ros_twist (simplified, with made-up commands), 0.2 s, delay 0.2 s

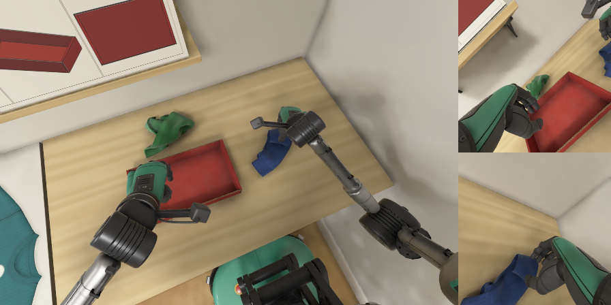R 531 -170 78, -3 0 -100, 86 -51 -3, 35, tips 15 22 124, 21 72 125, 4 72 125, -13 72 122, -28 74 109. L 467 191 178, 7 -2 -100, -97 21 -8, 18, tips 15 -30 124, 21 -63 125, 4 -63 125, -13 -64 122, -28 -66 109. Base. Camera 300 103 676, 35 -14 -93, -38 -93 0

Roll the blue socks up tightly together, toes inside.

right_twist: {linear: {x: 0.008, y: -0.006, z: -0.054}, angular: {x: 0.12, y: 0.14, z: -0.26}}
right_gripper: {position: 0.036}
right_thumb: {thumb_x: 0.000, thumb_y: 0.000, thumb_z: 0.000}
right_index: {index_x: 0.000, index_y: 0.000, index_z: 0.000}
right_middle: {middle_x: 0.000, middle_y: 0.000, middle_z: 0.000}
right_ring: {ring_x: 0.000, ring_y: 0.000, ring_z: 0.000}
right_little: {little_x: 0.000, little_y: 0.000, little_z: 0.000}
left_twist: {linear: {x: 0.000, y: 0.000, z: 0.000}, angular: {x: 0.00, y: 0.00, z: 0.00}}
left_gripper: {position: 0.018}
left_thumb: {thumb_x: 0.000, thumb_y: 0.000, thumb_z: 0.000}
left_index: {index_x: 0.000, index_y: 0.000, index_z: 0.000}
left_middle: {middle_x: 0.000, middle_y: 0.000, middle_z: 0.000}
left_ring: {ring_x: 0.000, ring_y: 0.000, ring_z: 0.000}
left_little: {little_x: 0.000, little_y: 0.000, little_z: 0.000}
cmd_vel: {linear: {x: 0.000, y: 0.000}, angular: {z: 0.00}}
